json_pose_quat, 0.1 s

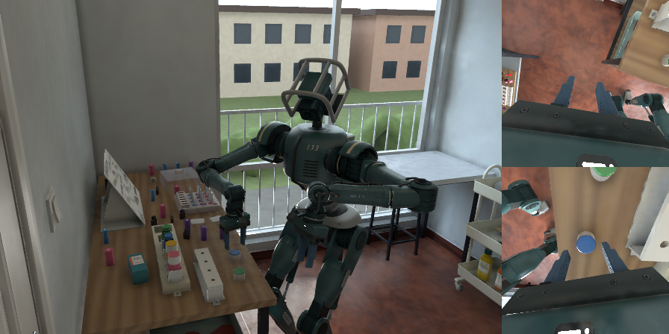R 391 -71 66, 0 0 -100, 99 -14 0, 60. L 445 324 197, 26 5 -97, -32 -94 -13, 40. Base. Camera 1285 1023 853, -63 -71 -32, -75 66 1
{"right": {"position": [0.391, -0.071, 0.066], "rotation": [0.002, -0.754, -0.657, -0.001], "gripper": 0.060}, "left": {"position": [0.445, 0.324, 0.197], "rotation": [0.046, -0.977, 0.167, -0.124], "gripper": 0.040}, "base": [0.000, 0.000, 0.000]}

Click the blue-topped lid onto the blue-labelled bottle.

{"right": {"position": [0.392, -0.070, 0.048], "rotation": [0.002, -0.751, -0.660, -0.001]}}
